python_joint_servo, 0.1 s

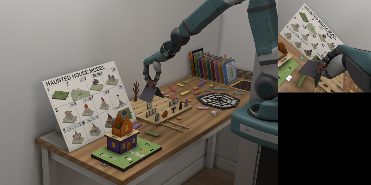R joints 90 11 123 8 0, 73 -496 1056, 0 -1 -100, 0 -100 1, 13, tips 15 30 125, 22 58 126, 4 58 126. Torso joints 674. Base. Camera 1411 479 1620, -74 -57 -35, -62 78 3
arm.servo_j([1.576, 0.189, 2.152, 0.146, -0.005])
arm.gripper.move(0.013)
arm.move_thumb(0.015, 0.030, 0.125)
arm.move_index(0.022, 0.058, 0.126)
arm.move_middle(0.004, 0.058, 0.126)
torso.move(0.674)
base.move(0.000, 0.000, 0.000)

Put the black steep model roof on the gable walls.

arm.servo_j([1.578, 0.189, 2.152, 0.147, -0.006])
arm.gripper.move(0.000)
arm.move_thumb(0.016, 0.046, 0.121)
arm.move_index(0.021, 0.050, 0.123)
arm.move_middle(0.004, 0.051, 0.123)
base.move(0.054, 0.000, 0.002)
